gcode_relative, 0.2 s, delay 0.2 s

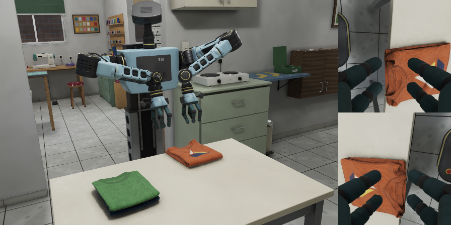R 367 -74 136, 33 3 -94, -94 -9 -33, 32, tips 19 -24 131, 19 24 131, -19 24 131, -19 -25 131. L 349 100 128, 33 3 -95, 94 8 33, 31, tips 19 24 131, 19 -24 131, -19 -25 131, -19 25 131. Base. Camera 1503 -558 548, -87 40 -27, 42 90 -4

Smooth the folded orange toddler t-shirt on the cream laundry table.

T1 G91 G1 X23.2 Y5.1 Z-8.8 A-0.4 B3.3 C0.0 S32.2
T2 G91 G1 X24.1 Y1.7 Z-8.1 A-0.5 B3.2 C0.0 S31.4
